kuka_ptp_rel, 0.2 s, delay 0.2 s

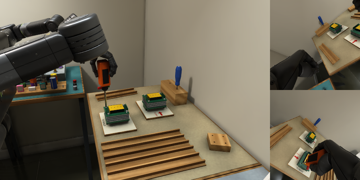R joints 112 3 -91 101 72 -93 96, 425 93 225, -1 -4 -100, 100 2 -1, 36, tips 12 20 124, 20 69 125, 4 72 125, -13 75 122, -28 68 109. L joints 101 99 -81 133 78 -71 37, 357 380 203, 1 -1 -100, -100 0 -1, 0, tips 14 -41 125, 21 -51 126, 4 -52 125, -13 -51 122, -27 -53 109. Torso joints 259. Base. Camera 309 -730 529, 27 87 -42, 96 -30 0

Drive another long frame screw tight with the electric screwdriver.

R: PTP_REL {A1 -0.85, A2 2.41, A3 0.62, A4 2.09, A5 -1.20, A6 4.08, A7 -6.99}
R: GRIP(20.8)
R: SET_thumb({thumb_x 0.4, thumb_y -0.4, thumb_z 1.3})
R: SET_index({index_x -0.2, index_y -1.0, index_z 0.7})
R: SET_ring({ring_x -1.2, ring_y -0.4, ring_z 0.4})
L: PTP_REL {A1 -0.01, A2 0.08, A3 -0.03, A4 -0.03, A5 0.03, A6 0.07, A7 -0.10}
